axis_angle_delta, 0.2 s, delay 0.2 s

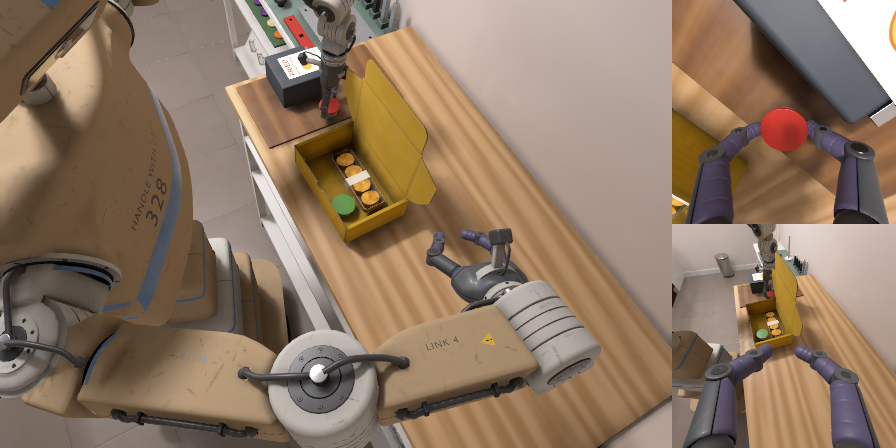R 526 -166 343, -1 82 -58, 100 0 -2, 25, tips 0 -21 146, 0 21 147. L 433 371 29, -3 -8 -100, 42 90 -8, 46, tips 0 31 145, 0 -32 146. Base. Camera 274 -405 936, 12 43 -90, 99 -15 6

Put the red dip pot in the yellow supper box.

right position: 0.0 0.0 0.0; rotation: 0.51 -0.69 -0.51 0.1; gripper: 2.5; thumb: 0.0 0.0 -0.1; index: 0.0 0.0 0.0
left position: 0.1 0.0 3.8; gripper: 3.1; thumb: 0.0 -0.9 -0.2; index: 0.0 1.3 -0.3
base: 0.0 0.0 0.0
